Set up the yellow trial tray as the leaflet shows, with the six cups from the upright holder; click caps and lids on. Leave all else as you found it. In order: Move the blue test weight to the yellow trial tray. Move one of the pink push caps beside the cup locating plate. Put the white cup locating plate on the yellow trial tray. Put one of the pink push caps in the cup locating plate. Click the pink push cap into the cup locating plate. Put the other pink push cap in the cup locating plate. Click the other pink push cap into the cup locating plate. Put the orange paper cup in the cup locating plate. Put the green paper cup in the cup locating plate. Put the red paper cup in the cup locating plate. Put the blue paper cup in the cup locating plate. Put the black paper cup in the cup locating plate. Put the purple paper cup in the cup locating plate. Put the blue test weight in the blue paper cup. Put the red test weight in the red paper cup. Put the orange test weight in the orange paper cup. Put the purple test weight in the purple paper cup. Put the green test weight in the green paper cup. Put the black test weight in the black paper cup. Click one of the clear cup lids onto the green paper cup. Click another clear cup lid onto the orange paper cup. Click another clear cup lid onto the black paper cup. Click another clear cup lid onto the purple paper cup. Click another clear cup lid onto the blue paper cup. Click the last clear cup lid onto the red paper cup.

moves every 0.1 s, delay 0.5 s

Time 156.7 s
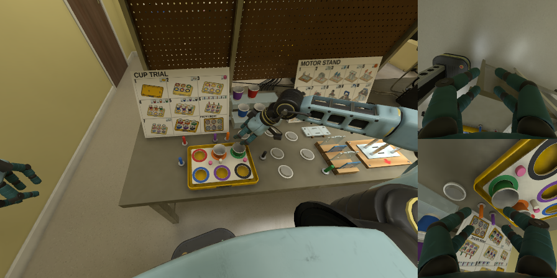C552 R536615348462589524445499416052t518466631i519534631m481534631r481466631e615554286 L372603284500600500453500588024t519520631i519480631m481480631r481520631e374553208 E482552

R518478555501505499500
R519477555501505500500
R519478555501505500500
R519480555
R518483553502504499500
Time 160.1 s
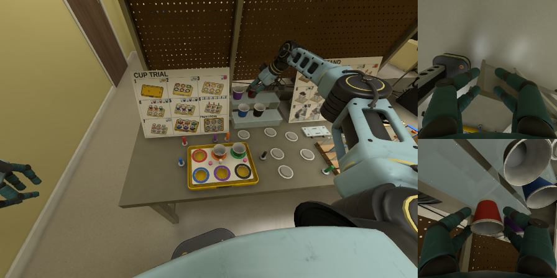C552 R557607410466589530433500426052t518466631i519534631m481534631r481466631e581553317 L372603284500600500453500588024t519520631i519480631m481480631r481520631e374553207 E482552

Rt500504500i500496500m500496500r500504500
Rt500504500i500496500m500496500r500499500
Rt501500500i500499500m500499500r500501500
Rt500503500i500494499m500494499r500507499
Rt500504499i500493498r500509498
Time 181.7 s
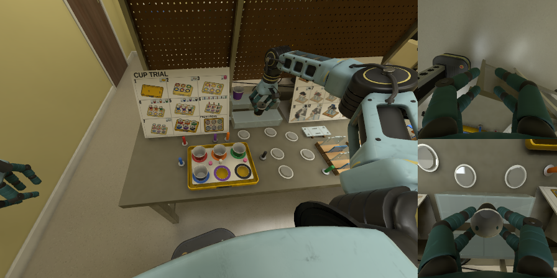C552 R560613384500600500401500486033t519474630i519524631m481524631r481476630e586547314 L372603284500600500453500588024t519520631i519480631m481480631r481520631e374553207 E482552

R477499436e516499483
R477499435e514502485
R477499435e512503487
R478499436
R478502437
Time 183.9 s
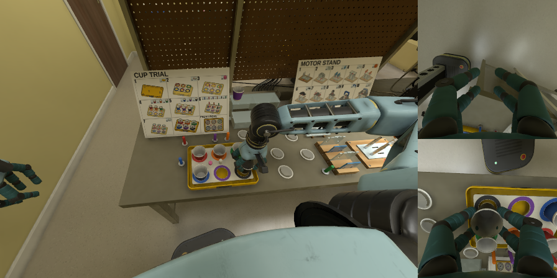C552 R534620313500600500401500486033t519474630i519523631m481524630r481476631e607549297 L372603284500600500453500588024t519520631i519480631m481480631r481520631e374553207 E482552

R501502499
hold
hold
R501500499
Ri500496499m500496499r500505499
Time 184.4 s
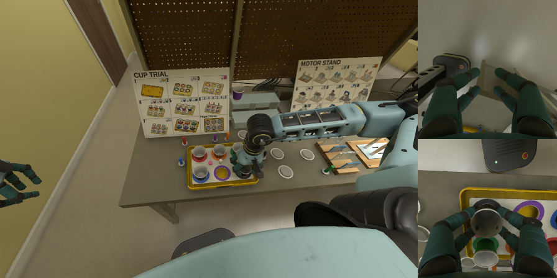C552 R534629314500600500401500486033t519474630i519523631m481523630r481476631e605551299 L372603284500600500453500588024t519520631i519480631m481480631r481520631e374553207 E482552

Rt500501500i500499500m500499500r500502500
Rt500499500i500501500m500501500r500499500
Rt500496500i500503500m500503500r500497500
Rt500495500i500505500m500505500r500495500
Rt500492500i500510500m500510500r500491500
Rt500495500i500508500m500508500r500493500
Rm500505500
Ri500502500
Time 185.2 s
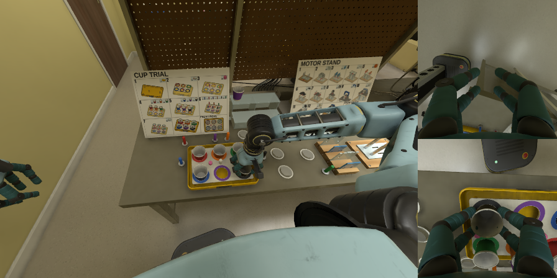C552 R534630313500600500401500486035t519473631i519525631m481525631r481475631e606551299 L372603284500600500453500588024t519520631i519480631m481480631r481520631e374553207 E482552

hold
R501498499
R501492499
R501484500
R501472503501499500500
R503462510502497500500
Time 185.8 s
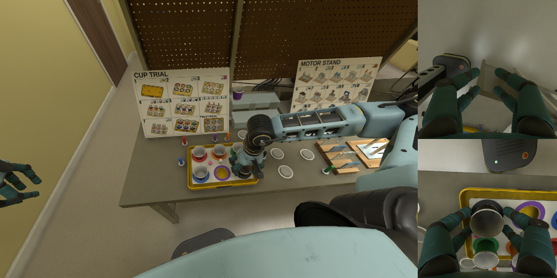C552 R534630313500600500401500486051t519466630i519534631m481534631r481466631e606551299 L372603284500600500453500588024t519520631i519480631m481480631r481520631e374553207 E482552

R508461525503493501500
R513467541505489501500
R517475553507487502500
R518481558508485502500
R518485560509484503500
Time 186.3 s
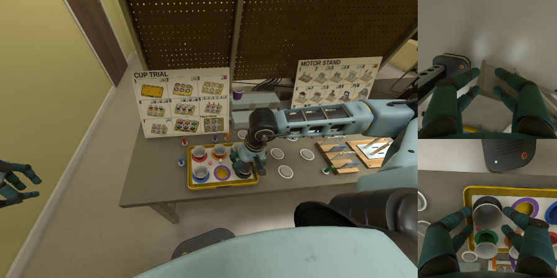C552 R534623314500600501401500485051t519466630i519534631m481534631r481466631e607550298 L372603284500600500453500588024t519520631i519480631m481480631r481520631e374553207 E482552

R517486561510483503500e498494501
R514486562510482504500
R511485563511481504500
R507486563511480505500
R503486563510480506500
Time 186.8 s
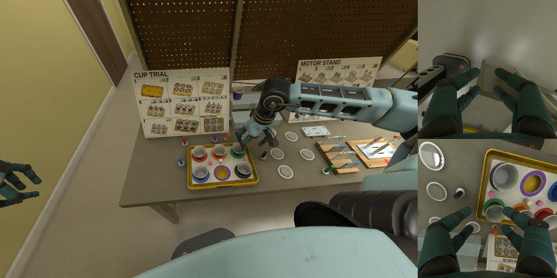C552 R540610334496600508405499468051t519466630i519534631m481534631r481466631e610549294 L372603284500600500453500588024t519520631i519480631m481480631r481520631e374553207 E482552

R498486563510481507500
R495486563509482507500
R491486562509483507500
R488486562508484507500
R487486562507486506500
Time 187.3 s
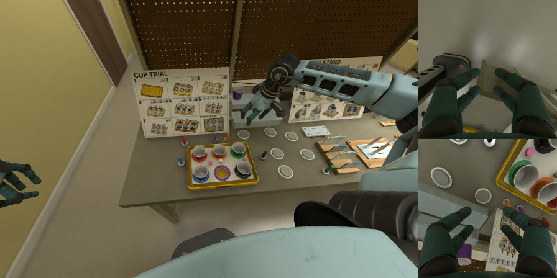C552 R544604362485597519418499442051t519466630i519534631m481534631r481466631e607546297 L372603284500600500453500588024t519520631i519480631m481480631r481520631e374553207 E482552

R487487560506487505500
R489489551506491504500
R491492537504494503500
R495495521503497502500
hold
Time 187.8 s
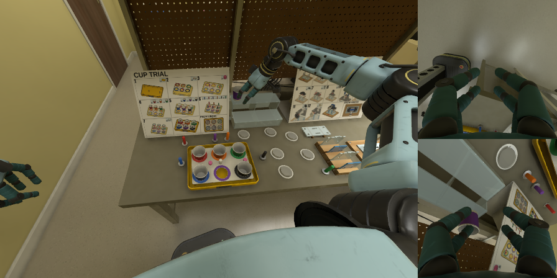C552 R541598390469592523437498422051t519466630i519534631m481534631r481466631e596545308 L372603284500600500453500588024t519520631i519480631m481480631r481520631e374553207 E482552

hold
hold
hold
R500500499
hold
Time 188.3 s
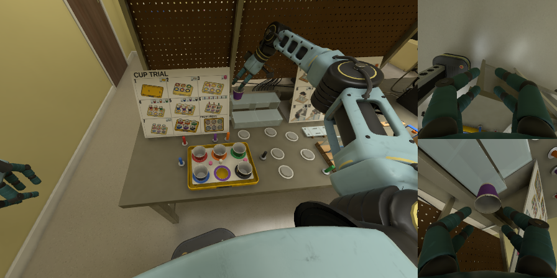C552 R537594408461589523447499415051t519466630i519534631m481534631r481466631e573547319 L372603284500600500453500588024t519520631i519480631m481480631r481520631e374553207 E482552

hold
hold
hold
hold
hold
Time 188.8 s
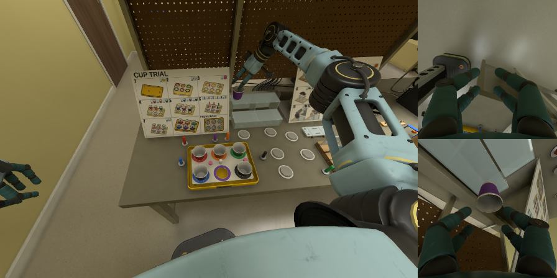C552 R537594408461589524447500415051t519466630i519534631m481534631r481466631e572547320 L372603284500600500453500588024t519520631i519480631m481480631r481520631e374553207 E482552

R500499497
hold
R501499498
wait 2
R501507497
R502516495
R503523494
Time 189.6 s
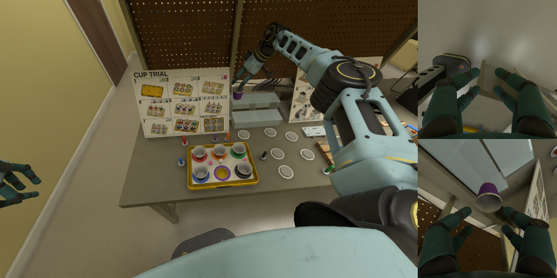C552 R537594408461589524447500415051t519466630i519534631m481534631r481466631e573547319 L372603284500600500453500588024t519520631i519480631m481480631r481520631e374553207 E482552

R503526495
R503524496
R501520497
R501512498
hold
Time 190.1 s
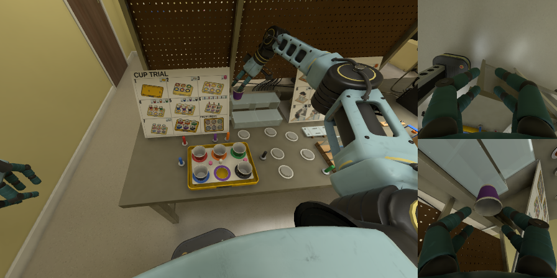C552 R537599407461589524447500415051t519466630i519534631m481534631r481466631e575549319 L372603284500600500453500588024t519520631i519480631m481480631r481520631e374553207 E482552

hold
hold
Rt499506500i500494500m500494500r500506500
Rt499501500i500498500m500498500r500502500
Rt500504500i500493499m500493499r500507499
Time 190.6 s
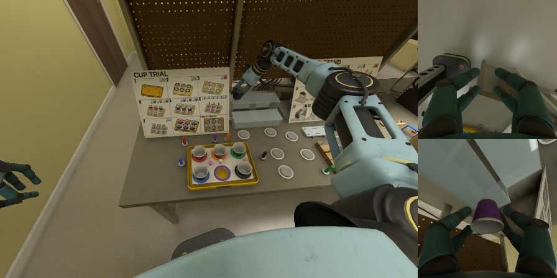C552 R537606407461589524447500415051t519466630i519534631m481534631r481466631e576552319 L372603284500600500453500588024t519520631i519480631m481480631r481520631e374553207 E482552

Rt500504500i500495500m500495500r500505500
hold
Rt500504501i500496501m500496501r500504501
Rt500504500i500496500m500496500r500499500
Rt500501500i500499500m500499500r500501500
Rt500503499i500494498m500494498r500507498
Rt500504499i500493498m500494498r500509498
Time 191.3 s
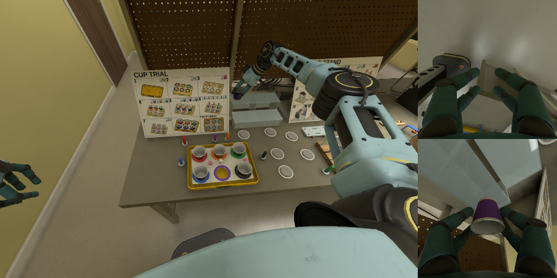C552 R537606407461589524447500415040t519471631i519527631m481528630r481472631e576552319 L372603284500600500453500588024t519520631i519480631m481480631r481520631e374553207 E482552

R501499498t500503499i500495499m500495499r500506499
R501491497
R501483492501499500500
R501483477500497500500i500495499e526486489
R501489459500494500500
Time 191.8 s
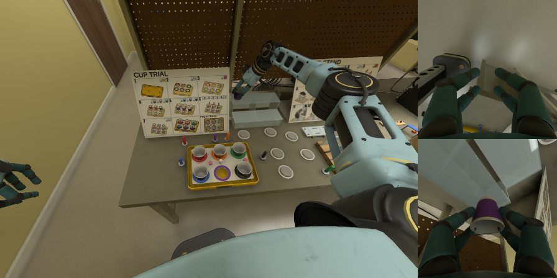C552 R537606407461589524447500415036t519473631i519526631m481526631r481473631e576552319 L372603284500600500453500588024t519520631i519480631m481480631r481520631e374553207 E482552

R501499445500492500500m500495499r500505499
R501505437500490500500t500503500i500494499m500494499r500506499
R501508435499488500500t500504499i500493498r500507498
R500509434499487501500
R497509435498486501500
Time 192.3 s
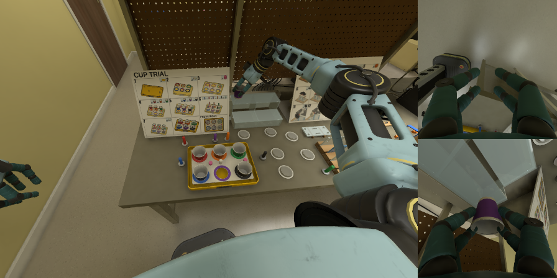C552 R538602402461589524449500414034t519474630i519525631m481525631r481474631e585548315 L372603284500600500453500588024t519520631i519480631m481480631r481520631e374553207 E482552

R494509435498485500500r500506499
R490510435498484500500
R487510436499484500500
R483510437499484500500
R480509438499485500500
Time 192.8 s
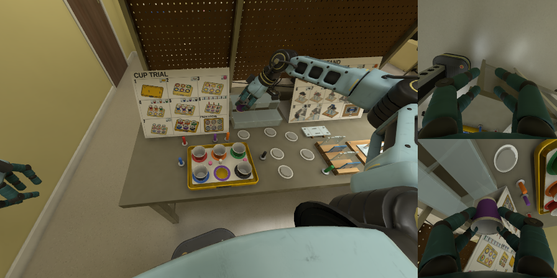C552 R537605376458589518462502407033t519475630i519524631m481525631r481475630e604550300 L372603284500600500453500588024t519520631i519480631m481480631r481520631e374553207 E482552

R476509440499485500500
R473509441499486501500
R471510442499487501500
R470510442499488500500
R472513445499489500500
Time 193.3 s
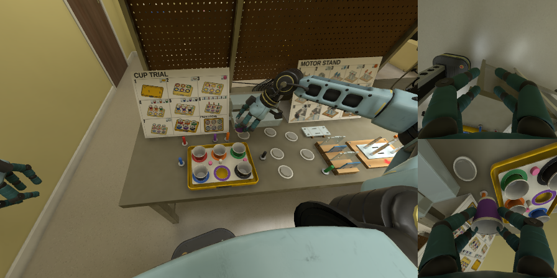C552 R533609350456589509482501402033t519475630i519524630m481524631r481475630e611552292 L372603284500600500453500588024t519520631i519480631m481480631r481520631e374553207 E482552

R475516452499491500500e492500513 Le500501501
R483521467499494501500e492500513
R492522482
R498516493
hold
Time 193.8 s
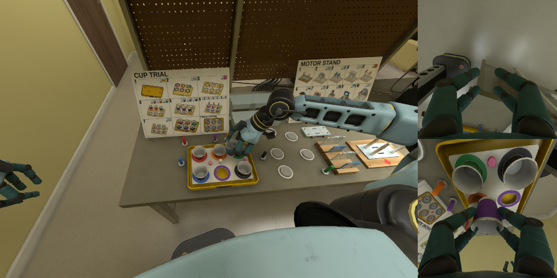C552 R519613322455589499504501400033t519475630i519524630m481524631r481475630e612553291 L372603284500600500453500588024t519520631i519480631m481480631r481520631e374553207 E482552

hold
hold
hold
hold
hold
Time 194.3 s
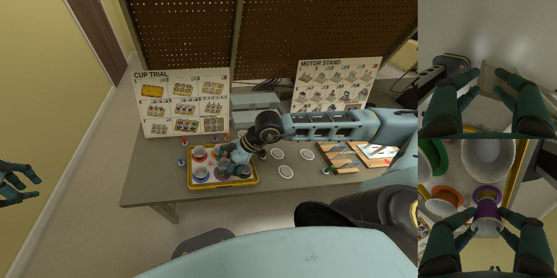C552 R514621312455589496510500401033t519475630i519524630m481524631r481475630e610554294 L372603284500600500453500588024t519520631i519480631m481480631r481520631e374553207 E482552

hold
hold
R500500500
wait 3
R500509499
R499518498
R499525499
R500524499
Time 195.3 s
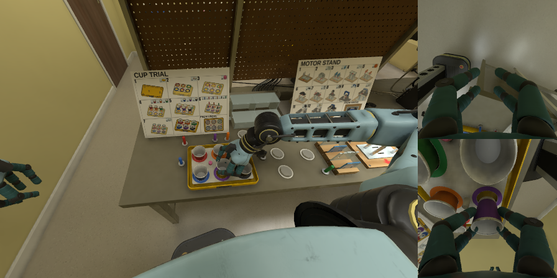C552 R513622312455589495510500401033t519475630i519524630m481524631r481475630e610554294 L372603284500600500453500588024t519520631i519480631m481480631r481520631e374553207 E482552

R501516499
hold
hold
Ri500495499m500494498
hold
Rt500502500i500496500m500495499r500505499
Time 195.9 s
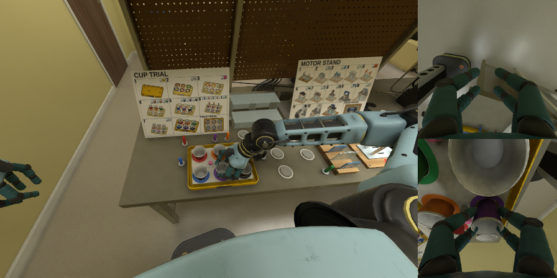C552 R513629312455589495511500401033t519475630i519524630m481524631r481475630e608556296 L372603284500600500453500588024t519520631i519480631m481480631r481520631e374553207 E482552

Rt500501500i500499500m500499500r500502500
R501500499t500499500i500501500m500501500r500499500
Rt500497500i500503500m500504500r500497500
Rt500495500i500505500m500505500r500495500
Rt500492500i500510500m500509500r500492500
Ri500511500m500507500r500494500
Ri500511500
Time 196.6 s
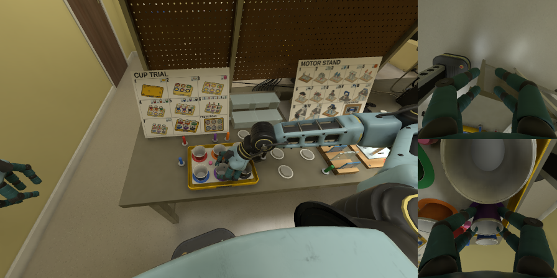C552 R513631312455589496510500401033t519475630i519524630m481525631r481475631e608556297 L372603284500600500453500588024t519520631i519480631m481480631r481520631e374553207 E482552

Rt500499501i500508501
Ri500501501
R501498500i500497501
R501492500
R500485500
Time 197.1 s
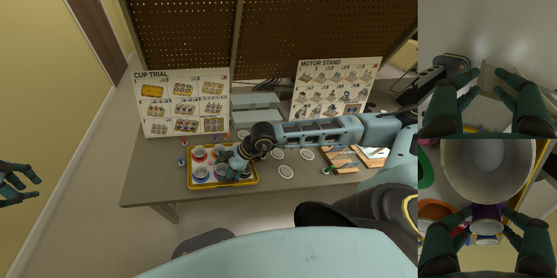C552 R513631311455589495510500401050t519467630i519533630m481533631r481467631e608556296 L372603284500600500453500588024t519520631i519480631m481480631r481520631e374553207 E482552

R500481499i500499500
R500482499
R501488499
hold
hold
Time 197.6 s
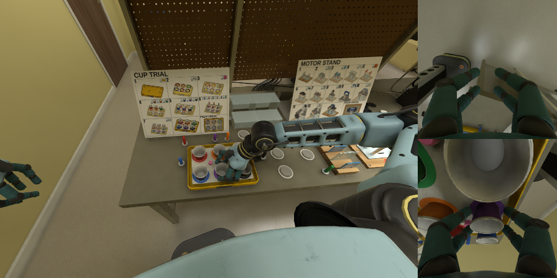C552 R513629312455589496510500401052t519466631i519535631m481534631r481467631e608556296 L372603284500600500453500588024t519520631i519480631m481480631r481520631e374553207 E482552

hold
R492493501500500498500t500506500i500494500m500494501r500506501
R481487504500499495500t500512500i500488500m500488501r500512501
R466486509501499491500t500512500i500488500m500488500r500512500
R453490512501499488500t500502499i500497499m500497499r500503499e438485553
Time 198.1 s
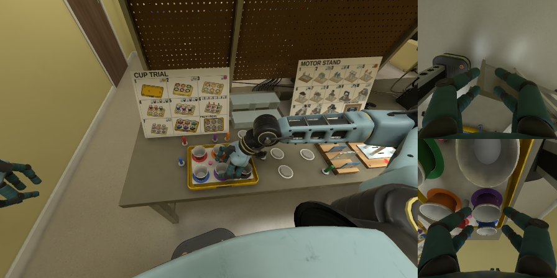C552 R513624311455589496510500401052t519466631i519534631m481534631r481466631e609555295 L372603284500600500453500588024t519520631i519480631m481480631r481520631e374553207 E482552

R445493514502499485500t500506499i500491498m500492498r500508498e424482553
R442494514503499483500t500502499i500497499m500498499r500503499e413482546 Le500500501
R441495514503499482500t500506499i500493499m500493499r500508499e409485534
R441495513503499482500t500505499i500494499m500493499r500507499
R442498513503499484500t500500501i500499500m500500501r500500501
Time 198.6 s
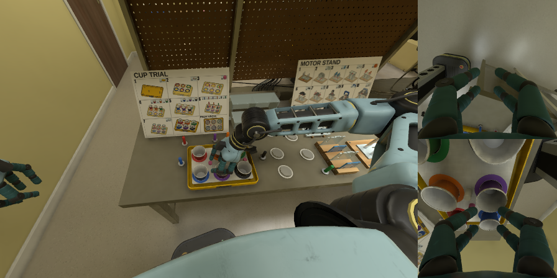C552 R505620314461592495511500401031t519477631i519524631m481524631r481477631e603553302 L372603284500600500453500588024t519520631i519480631m481480631r481520631e374553208 E482552

R446501512503499486500t500503500i500495499m500496499r500504499
R458506510503499490500t500498501i500503501m500503501r500496501
R471509506502499494500m500502501
R486508503
hold
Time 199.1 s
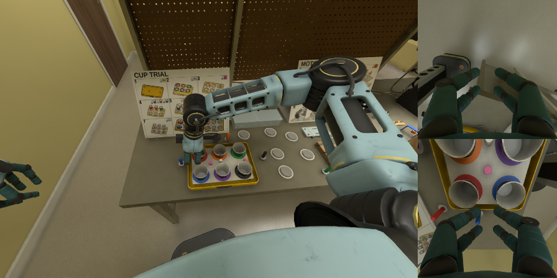C552 R480618320488599497513499401018t519483630i519517630m481517630r481484630e566546321 L372603284500600500453500588024t519520631i519480631m481480631r481520631e374553207 E482552

hold
hold
hold
hold
hold
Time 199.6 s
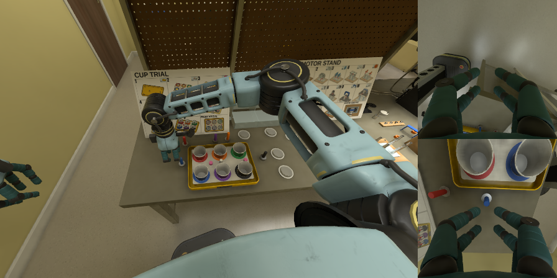C552 R466621324501600499514499401022t519481631i519519631m481519631r481481631e540547321 L372603284500600500453500588024t519520631i519480631m481480631r481520631e375553207 E482552

hold
hold
hold
R502500500
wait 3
R502508499
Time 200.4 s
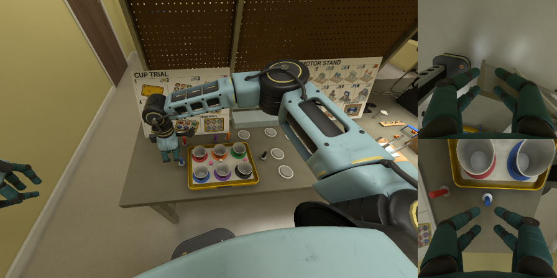C552 R465621324500600500514500401022t519481631i519520631m481519631r481481631e540548321 L372603284500600500453500588024t519520631i519480631m481480631r481520631e374553207 E482552

R503517499501501500500
R503523499
R502521500
R501514500
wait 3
Rt500505500i500496500m500495500r500504500
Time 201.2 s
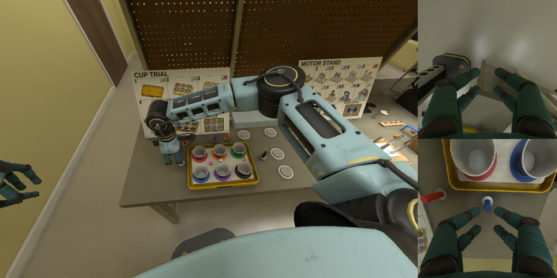C552 R466627324500600500514500401023t519481631i519520631m481519631r481481631e540550321 L372603284500600500453500588024t519520631i519480631m481480631r481520631e374553207 E482552

hold
Rt500505500m500495500r500504500
Rt500505500i500496500m500495500r500504500
Ri500496500r500504500
Ri500496500r500504500
Rt500502499i500498499m500497499r500502499
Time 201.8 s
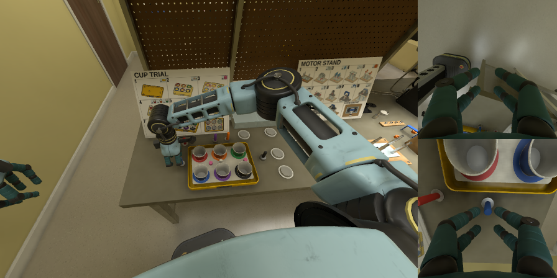C552 R466630324500600500513500401021t519482631i519519631m481519631r481481631e539552321 L372603284500600500453500588024t519520631i519480631m481480631r481520631e374553207 E482552

Rt500506497i500492497m500492497r500507497
R502498499t500510496i500486494m500487494r500512495
R502488499t500510496i500485494m500487494r500512495
R502475498t500510496i500484493m500490495r500510496
R502462492
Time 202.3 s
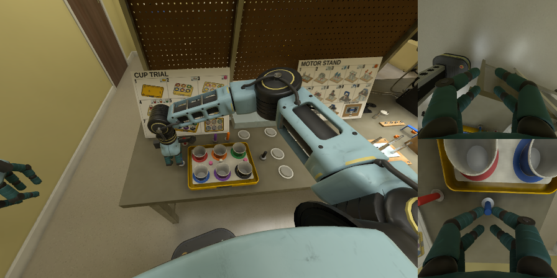C552 R466630324500600500513500401010t519488631i519514631m481512631r481487631e539552321 L372603284500600500453500588024t519520631i519480631m481480631r481520631e374553207 E482552

R504455484t500506498i500489496m500496498r500504498
R507462471t500507497i500488495m500494497r500505497
R511472461t500508497i500486495m500493497r500506497
R521482460t500509496i500485494m500492496r500508496
R531486468
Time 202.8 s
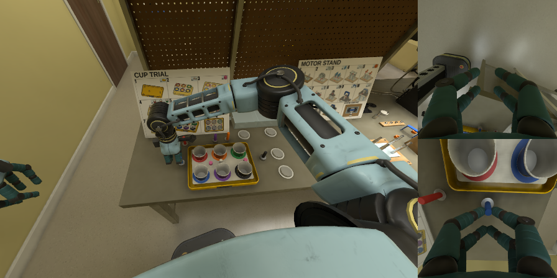C552 R466626324500600500513500401008t519490630i519514631m481505628r481493628e540550321 L372603284500600500453500588024t519520631i519480631m481480631r481520631e374553207 E482552

R542489482
R548492495e544491500
R541500501
R529507502
R515508501
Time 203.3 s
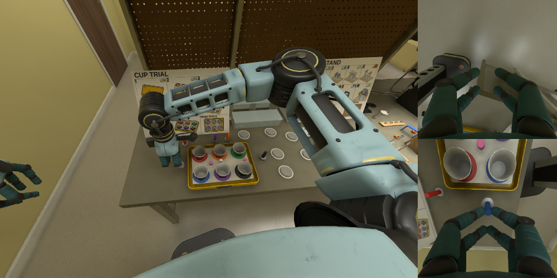C552 R470612312500600501513501401008t519489631i519513631m481505628r481493628e545541321 L372603284500600500453500588024t519520631i519480631m481480631r481520631e374553207 E482552

Rt500508497i500487494m500494497r500506497
Rt500504499i500492497m500498500r500501500
Ri500493497m500500501r500500501
Rt500504499
Ri500494498
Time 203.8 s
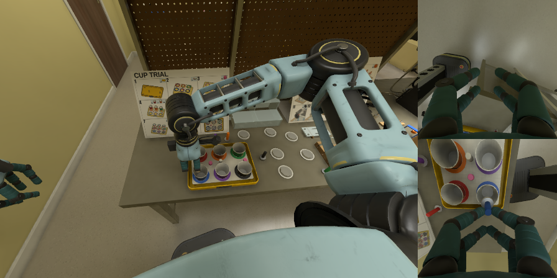C552 R486610309499600501514501401008t519490630i519513631m481505628r481493628e560539321 L372603284500600500453500588024t519520631i519480631m481480631r481520631e374553207 E482552

Ri500495498m500500499r500500499
Rt500503499m500501500r500499500
hold
hold
R502510500
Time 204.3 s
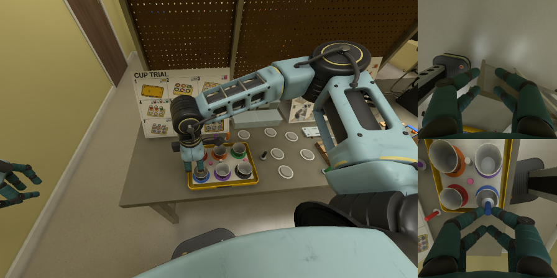C552 R488611309500600500513500401009t519489631i519514631m481506630r481492629e561539321 L372603284500600500453500588024t519520631i519480631m481480631r481520631e374553207 E482552

R502520501
R502530501
R502534500
R502532500i500494498m500499499r500501499
R502527499t500504498i500493497m500498499r500502499
R501517499t500506498i500491497m500497499r500503499
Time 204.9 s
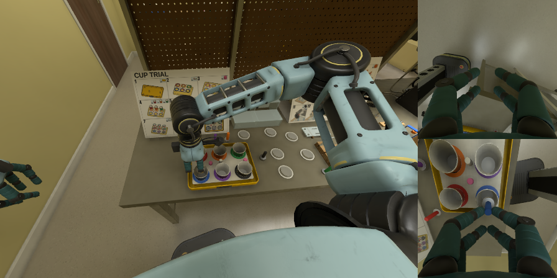C552 R488612309500600500513500401009t519489631i519514631m481507630r481491630e561540321 L372603284500600500453500588024t519520631i519480631m481480631r481520631e374553207 E482552

Rt500507497i500490496m500495498r500505498
Ri500489496m500495498r500505498
Rm500495498r500505498
hold
Rt500505498i500492497m500496498r500504498
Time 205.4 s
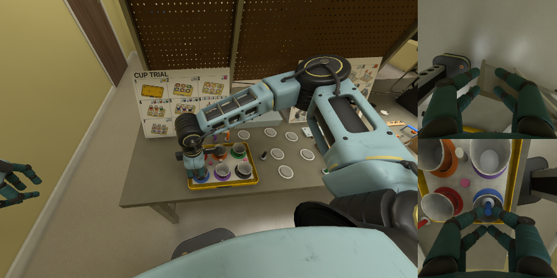C552 R488626309501600500514500401009t519489631i519514631m481507629r481492629e559546322 L372603284500600500453500588024t519520631i519480631m481480631r481520631e374553207 E482552

Rt500502499i500497499m500499499r500501499
R501498500t500499500i500501500m500501500r500499500
R501494500t500497500i500503500m500503500r500497500
R501488500t500496500i500504500m500504500r500496500
R500481502r500497500
R497476507t500497500i500501500m500506501r500497501
R490481521i500499500m500506501r500496501
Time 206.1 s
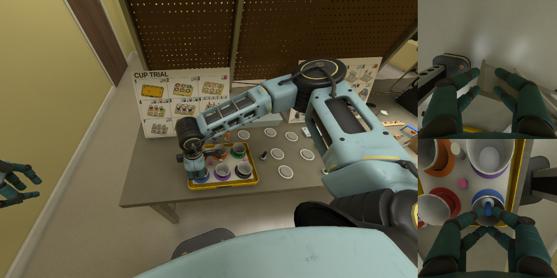C552 R488628309500600500513500401009t519489631i519514631m481506629r481492629e559547322 L372603284500600500453500588024t519520631i519480631m481480631r481520631e374553207 E482552

R483489535m500505501r500496501
R477497546m500504501r500496501
R474501551
R474503552500499501500m500502501r500498501
R474503552r500499501
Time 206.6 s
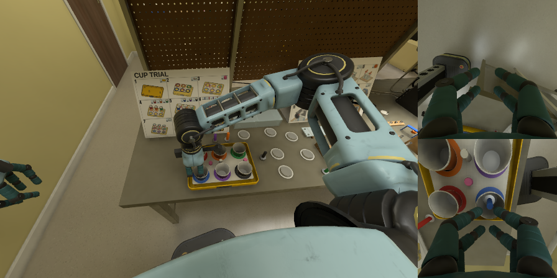C552 R487621311500600500514500401017t519484631i519518631m481511629r481488629e560545322 L372603284500600500453500588024t519520631i519480631m481480631r481520631e374553207 E482552

R474503551
R475503550
R479503541
R485502530
R492501517
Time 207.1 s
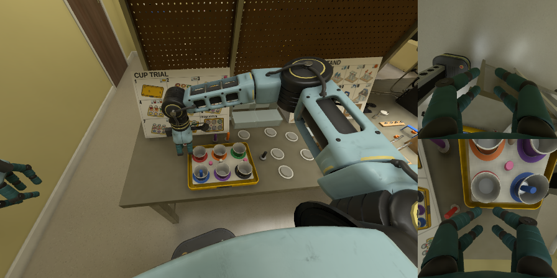C552 R476620332501600499514499401017t519484631i519516631m481516631r481484630e551547322 L372603284500600500453500588024t519520631i519480631m481480631r481520631e374553207 E482552

hold
hold
hold
hold
hold
